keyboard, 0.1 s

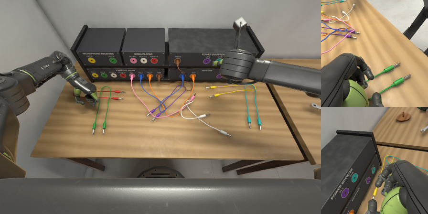R 244 372 430, -23 67 71, 97 17 16, 14, tips 17 27 106, 17 68 108, 6 44 74, -10 40 66, -22 39 59. L -349 557 349, -10 87 -49, -99 -5 10, 15, tips 17 -26 106, 17 -68 107, 6 -44 74, -10 -41 66, -21 -39 60. Base. Head 0 58. Camera 641, 0 85 52, 100 0 0

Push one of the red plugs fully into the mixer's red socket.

L> d9 w11 q7
